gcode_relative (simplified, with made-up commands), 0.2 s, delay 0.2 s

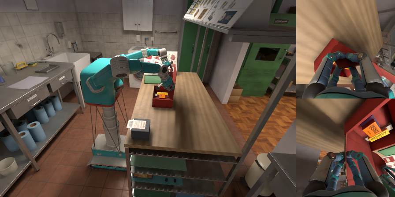R 567 -143 194, 40 36 -84, -2 92 38, 2, tips 0 -7 123, 8 0 122, 0 8 123, -7 0 123. L 569 150 190, 39 -36 -85, 92 10 38, 2, tips 0 9 122, 9 0 122, 0 -6 123, -6 0 123. Base. Camera 479 -1111 688, -7 85 -52, 100 10 3

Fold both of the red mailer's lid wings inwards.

T1 G91 G1 X-2.9 Y5.4 Z0.2 A0.1 B0.0 C-8.4 S0.0
T1 M100 (middle) -1.0 0.1 0.1
T2 G91 G1 X-2.5 Y-5.7 Z0.9 A-0.3 B0.4 C7.6 S0.0
T2 M100 (index) 0.0 -1.0 0.0
T2 M100 (ring) -0.1 -1.0 0.1
